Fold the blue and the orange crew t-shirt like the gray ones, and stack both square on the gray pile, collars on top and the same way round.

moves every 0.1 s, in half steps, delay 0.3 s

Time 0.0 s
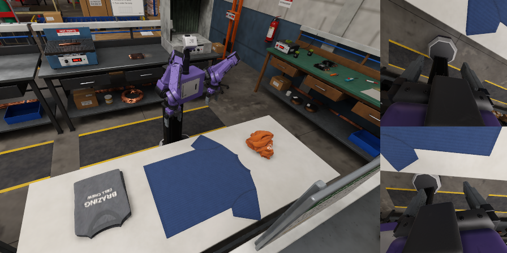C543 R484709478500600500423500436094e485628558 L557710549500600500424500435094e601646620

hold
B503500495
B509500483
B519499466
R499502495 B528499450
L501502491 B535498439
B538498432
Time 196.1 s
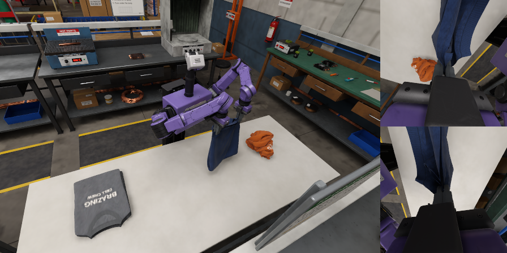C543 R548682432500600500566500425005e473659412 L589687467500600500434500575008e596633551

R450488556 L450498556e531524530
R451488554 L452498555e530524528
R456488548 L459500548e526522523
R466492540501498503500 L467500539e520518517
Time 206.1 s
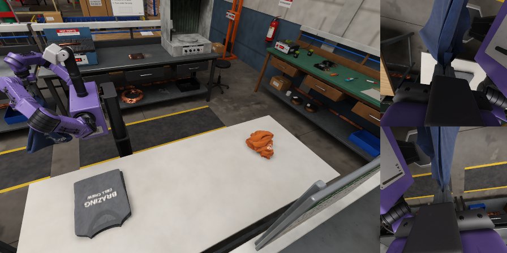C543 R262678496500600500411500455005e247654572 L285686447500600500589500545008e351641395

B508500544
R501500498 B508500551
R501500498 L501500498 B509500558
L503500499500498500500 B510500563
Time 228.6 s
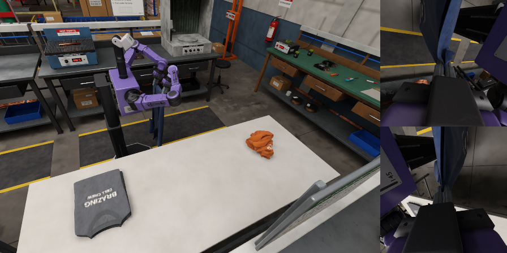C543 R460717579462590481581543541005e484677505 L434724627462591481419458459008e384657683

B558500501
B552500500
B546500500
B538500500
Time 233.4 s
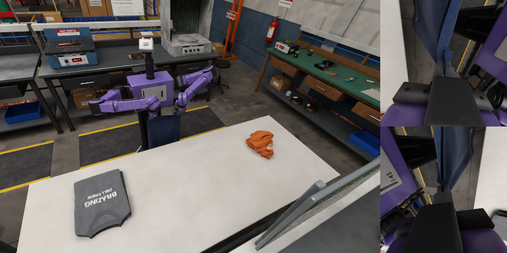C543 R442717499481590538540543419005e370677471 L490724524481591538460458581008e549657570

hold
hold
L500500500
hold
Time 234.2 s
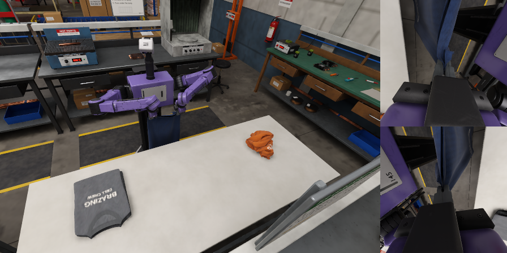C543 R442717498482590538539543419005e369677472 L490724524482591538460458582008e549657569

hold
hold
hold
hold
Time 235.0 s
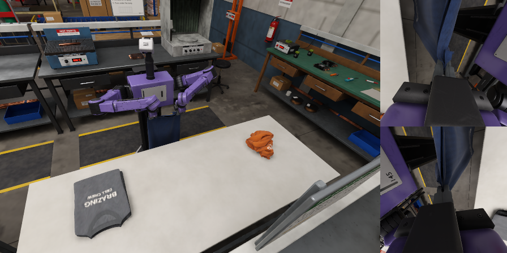C543 R442717498482590538539543419005e369677472 L490724524481591538460458582008e549657569

hold
hold
hold
hold
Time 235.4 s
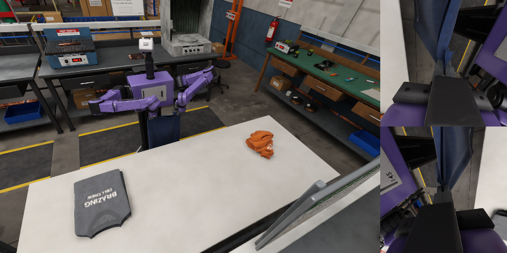C543 R442717498482590538539543419005e369677472 L490724524482591538460458582008e549657569

hold
hold
hold
hold
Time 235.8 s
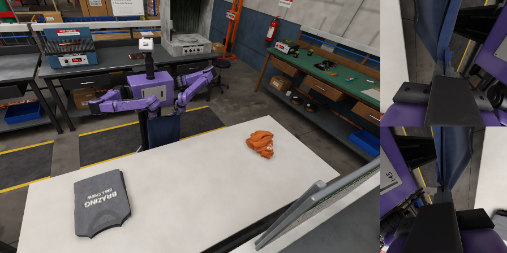C543 R442717498482590538539543419005e369677472 L490724524482591538460458582008e549657569

R505506489498500499500 L505506489498500499500
R511514474497500498500 L510512476497500498500
R520526451495500497500 L518522455495500497500
R526534434492502498500 L526530438492502498500
R531540423490502497500e522528490 L530536427490502497500
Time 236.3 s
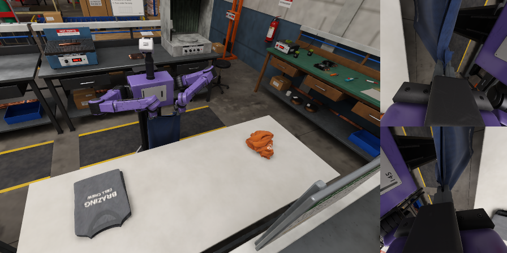C543 R442717498482591538539542418005e369677472 L490724523482591537460458582008e549657569

R534542418489502495500 L532538421490502497500
R534542418489502495500 L532538421489502495500
R535544416487502494500 L532538421490500494500
R535544416487500494500e530534493 L533538422489502495500
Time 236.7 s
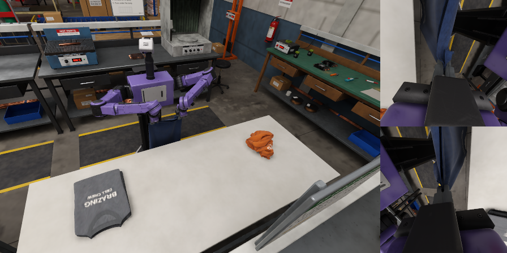C543 R446722488483592535540539417005e372679471 L494729514483592534460462583008e547658565

R535544416488500493500e527536493 L534538420489500495500
R535544416490500494500e534536495 L534538420489502495500
R535544416490502494500e535534496 L534538420487500494500
R535544416485502493500e534534497 L533538422485502493500
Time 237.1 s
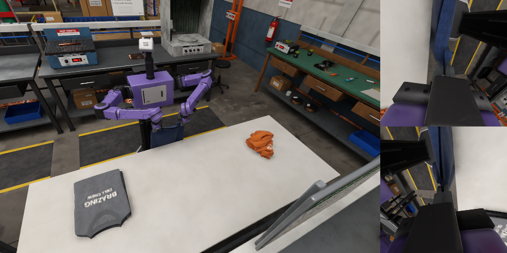C543 R452729475486594530540533415005e376684469 L499734502486594530460467585008e545660558

R535544416482502491500e532534498 L533536422484500492500
R537544417477502491500e529538499 L533536422480500490500
R537542417476500490500e529540499 L533534422478500489500
R537542417474500489500 L532534421476500490500
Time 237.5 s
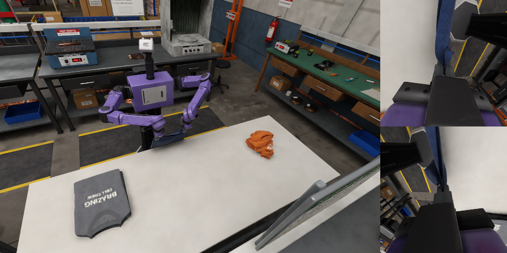C543 R457736463489596525541527413004e381689469 L504740490489596524459473587008e542664552

R535544416474500489500 L532536421474500489500
R537544417475500487500 L533534422474500489500
R537544417473500486500 L533534422474500489500
R537544417473500486500e527538505 L533532422474500489500
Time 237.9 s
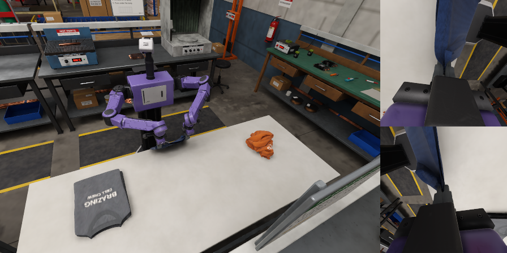C543 R463742450493599514542515410004e386695469 L509746478494599514458485590008e540667547

R538544415472500488500 L533534422474500489500
R538542415472500488500 L533532422475500487500
R537542417472500488500 L535532423475500487500
R532536428477500488500 L529528433478500489500
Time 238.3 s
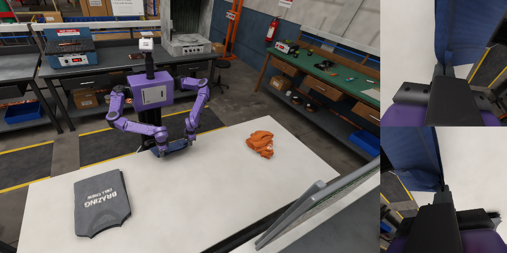C543 R468749437500600501542501409005e390699469 L514751466499600501458499591008e538671543

R526530441480500490500 L523522446482500491500
R517518461 L514514466487500494500
L509506482
hold
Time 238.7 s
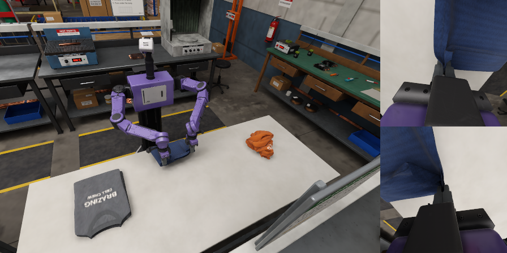C543 R473756425505599489542488410004e396703471 L519756455505599489458512590008e536675539

hold
hold
hold
hold
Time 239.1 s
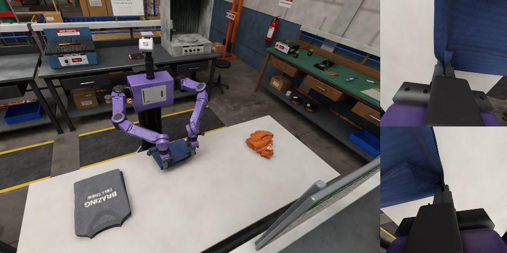C543 R475757422507599485542483411004e398704471 L521757451507599485459517589008e535677538

hold
hold
B502500500
B509500500
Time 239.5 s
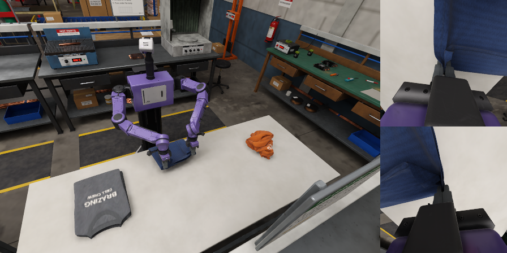C543 R475758422507599485542483411004e398704471 L521758451507599484459517589008e535677538

B519500500
B529500499
B538500499
B546500499
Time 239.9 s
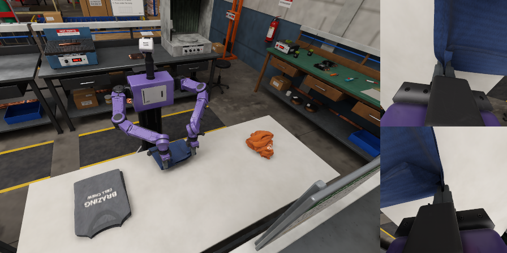C543 R476757421507598484542483411004e398704470 L521757450507598484458518589008e535677537

B554500499
B560500499
B565500500
B568500500
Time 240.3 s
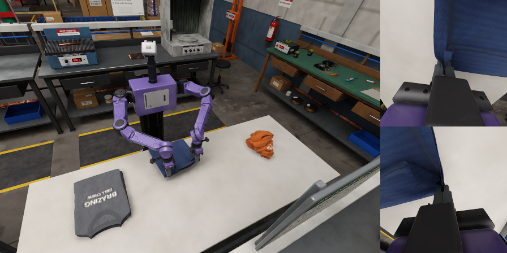C543 R483757405507599485541483411004e404704456 L529757434507598484459517589008e542677523

B570500500
B570500499
B569500499
B566500499
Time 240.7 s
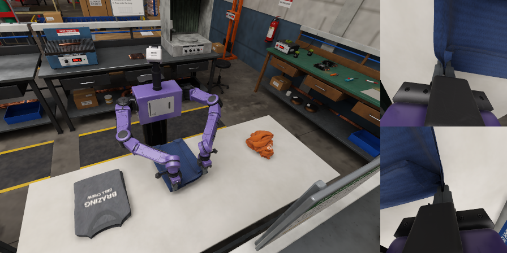C543 R494757380507599485541483411004e416704433 L540757409507599484459517589008e553677499

B562500500
B556500500
B549500500
B541500500
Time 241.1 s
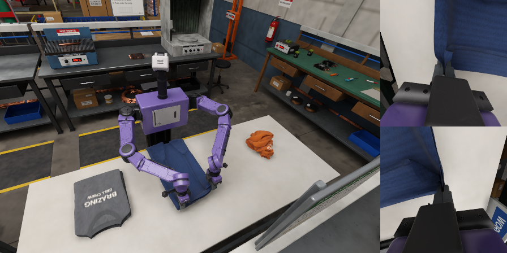C543 R507758351507599485541483410004e430704401 L553758380507599485459517590008e568677467

B533500500
B523500500
B513500500
hold
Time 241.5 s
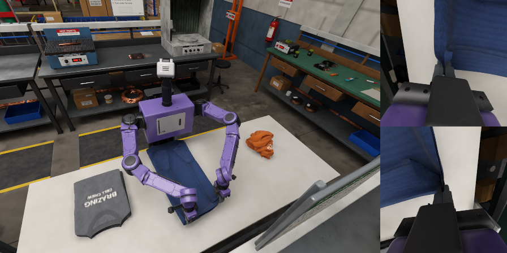C543 R514758336507599485541483410004e436704387 L560758365507599485459517590008e574677454

hold
hold
hold
hold
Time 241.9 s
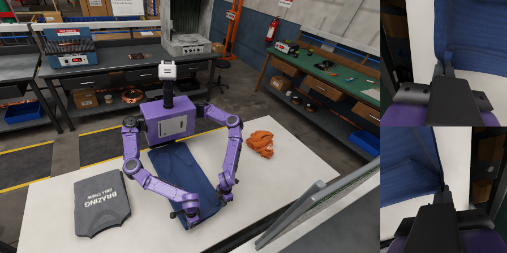C543 R516758332507599485541483410004e439704382 L562758361507599484459517590008e577677448

hold
hold
R495488511502500501500 L495490509503500502500
R490478520507500504500 L491482518507500504500
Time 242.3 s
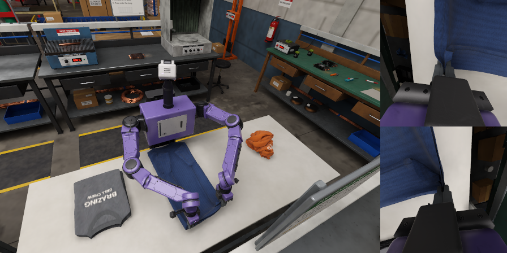C543 R516758332507599485541483410004e439704382 L562758361507599484459517590008e577677448

R483462532513500506500 L485468528511500505500
R478450543516500508500 L479458539516500508500
R475442553518500509500 L477448545518500509500
R470438557520500510500 L475446548520500510500
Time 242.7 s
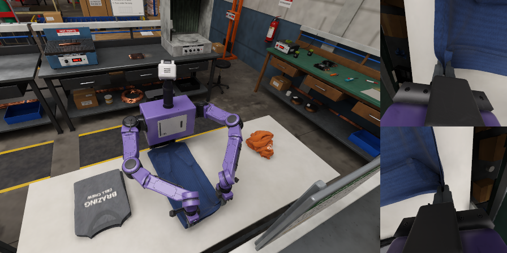C543 R516756334506599486541485410004e439704381 L562756363506599486459515590008e577677448

R469436558522500511500e482472496 L474446550522500511500
R469436558523500509500 L474446550523500509500
R471436559524498510500 L474446550523500509500
R470436557523498512500 L474446550523500509500
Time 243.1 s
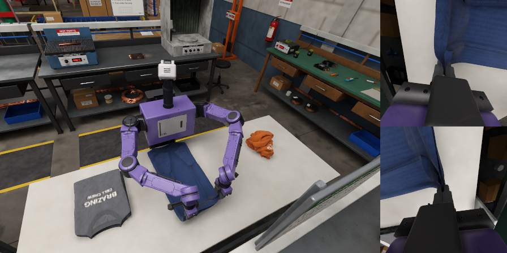C543 R512747341502600495542495409004e436699380 L558749369502600495458505591008e577672450

R471434559523500512500 L474444550522500511500
R471434559522500511500 L474444550522500511500
R471434559522500511500 L474444550522500511500
R470436557523500509500 L475448548523500509500
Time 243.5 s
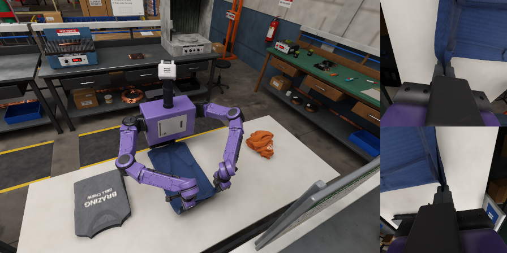C543 R507738350497600507542508410004e433694380 L554741377497600507458492591008e577668452

R474446550520500510500 L478454543521500508500
R479456539516500508500e493472503 L482464534516500508500
R487472525e496484502 L489476522
hold
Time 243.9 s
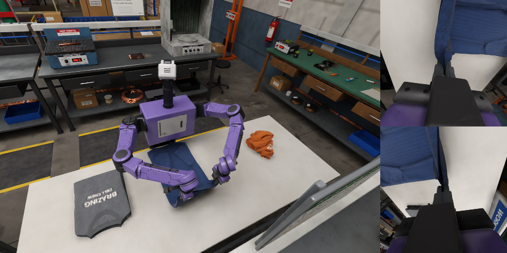C543 R503728359492598518541519411004e430687380 L550732384491598518459480589008e577664454

hold
L499498502
R499498502
hold
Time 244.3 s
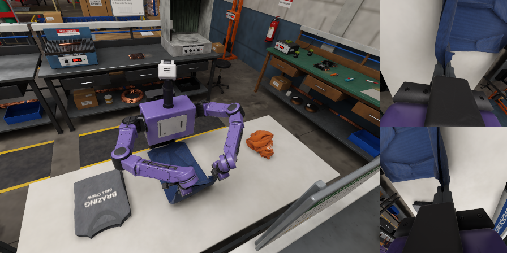C543 R501723363489597523541525412004e429683380 L549728388489597523460474588008e576662455

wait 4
R496480507 L496480507
R493456515498500499500 L492460514497500498500
R486426527495500497500 L486430527495500497500
R481406540493500496500 L480412537491500495500
R475398548491500495500e460440516 L475404545490500494500
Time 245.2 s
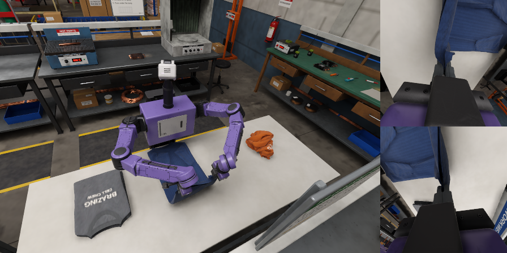C543 R500723363489597523541526412004e429682380 L548728388489597523460474588008e576661455

R471402552490500497500e459444517 L473408549490500494500
R469414554490500497500 L472420551490500494500
R468424556490500497500 L473430552490500497500
R469436558490500497500 L472440553490500497500
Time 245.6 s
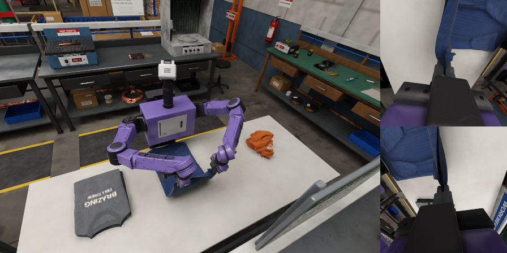C543 R498711368491598520541521411004e425674382 L546716392491598519459479589008e577655461

R468446560490500494500 L471450555490500497500
R467458562490500494500 L470460557490500494500
R466468564490500494500 L470470557490500494500
R466476564489500495500e454486514 L469478558490500494500
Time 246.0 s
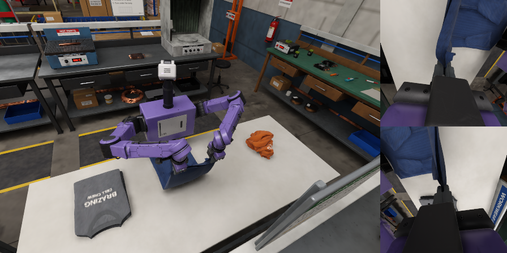C543 R493698376494599514542515410004e418667385 L542705400494599514458485590008e578649470

R465486565489500495500e455492512 L467488557489500495500
R465500570487500494500e452502510 L467502562485500493500
R462516573484500492500e449506511 L466514564482500491500
R462528573482500491500e450512509 L466526564482500491500
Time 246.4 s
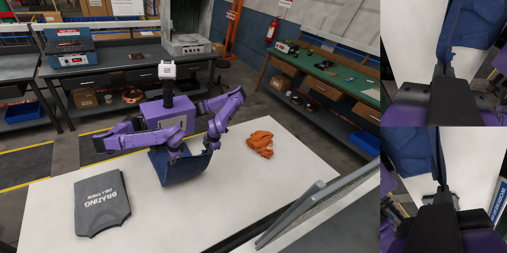C543 R488692385497600508542508410004e410663388 L537699409497600508458491590008e580646478

R464538571484500492500e454516507 L467536562484500492500
R466546568485500493500 L469544558485500493500
R469556563489500495500 L473550556489500495500
R471562559489500495500 L476556551489500495500
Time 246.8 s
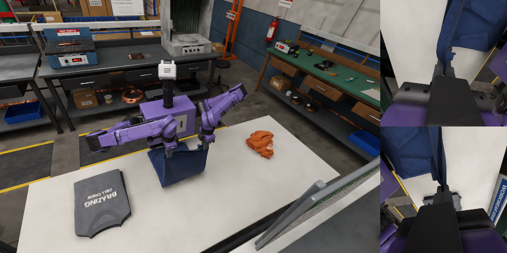C543 R483694396501600499542499409004e403663389 L532701418501600499458501591008e583645485

R474568554490500497500 L478560548490500497500
R479562546493500496500 L483556539492500498500
R484552535495500497500 L486546531495500497500
R489534522e493518496 L491530518
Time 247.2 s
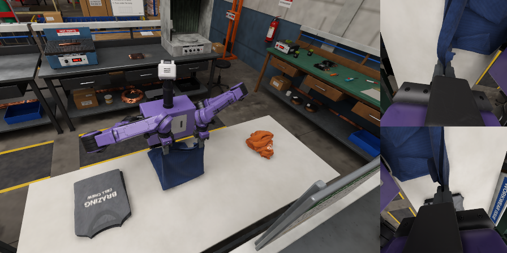C543 R478702406504600492542491410004e397666390 L528708427504600492458509590008e585646489

L495518509498500499500
R498508503498500499500
L499502502
hold
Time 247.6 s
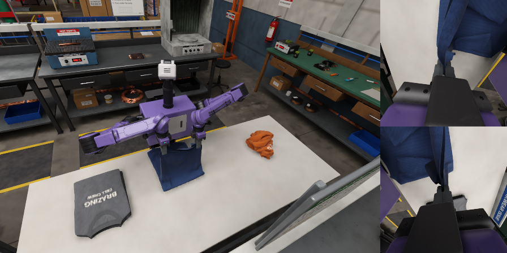C543 R475710412506599489542487410004e394669390 L525715432506599488458513590008e587647490

hold
hold
hold
hold
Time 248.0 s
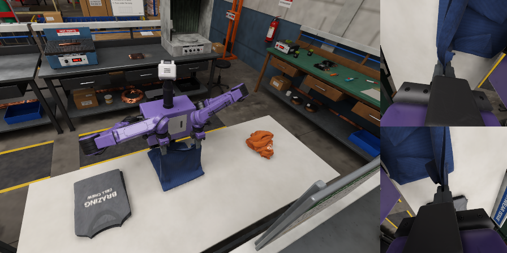C543 R475711413506599488542487410004e394670389 L525716433506599488458514590008e587648490

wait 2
L501500498
R501500498 B499500500
R502500497 L502500497
R503500495 L502500497 B498500500
R503500495 L503500495 B497500500
R502500492 L505500491 B495500500
R503498490 L503500490 B495500500
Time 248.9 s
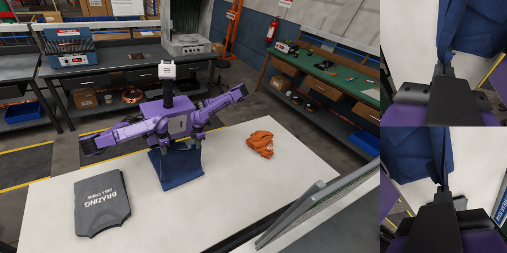C543 R475711413506599488542487410004e394670390 L525716432506599488458514590008e587648490

R505498489 L505498489 B495500500
R507500485 L507500485 B494500500
R508500484 L509500482 B493500500
R509500482 L509500482 B492500500
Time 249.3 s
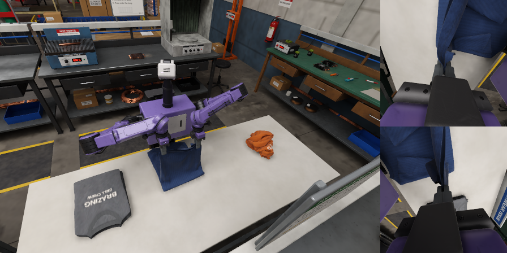C543 R474711413506599488542487410004e393670391 L525716433506599488458514590008e586648491

R509498482 L509498482 B492500500
R510500480 L510498480 B491500500
R511500478 L511498478 B491500500
R513500475 L510500476 B490500499
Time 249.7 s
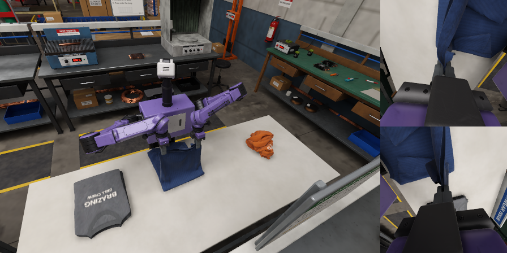C543 R474711413506599488542487410004e393671393 L525717433506599488458513590008e585648493

R513500475 L511500474 B489500499
R512500472 L512500472 B488500500
R513498471 L513500471 B488500500
R514498469e510510492 L514500469 B487500500
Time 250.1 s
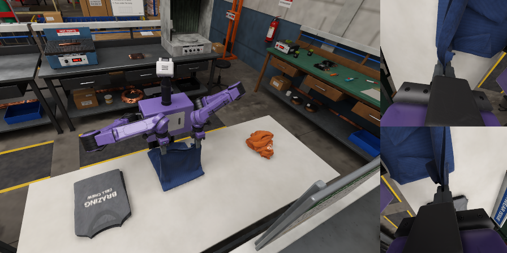C543 R474711413506599488542487410004e392671396 L525716433506599488458513590008e583648495

R515500467e512512491 L515500467 B487500500
R515500467 L515500467 B486500500
R516500465 L516500465 B486500500
R516500465 L516498465 B485500500
